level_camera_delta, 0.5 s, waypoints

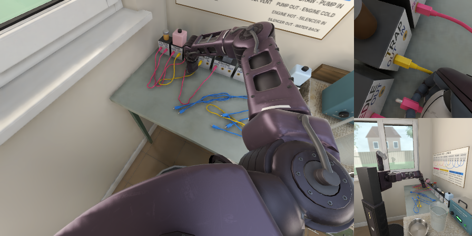R 62 501 609, -38 58 72, 56 77 -32, 3, tips 14 28 90, 16 48 91, 6 38 52, -8 37 47, -18 35 43. Base. Head -19 62. Camera 528, 0 88 47, 100 0 0

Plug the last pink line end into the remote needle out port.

R510500516497504502497t503523485i504479485m500500500r500500500l500501499 B500500500 E501500
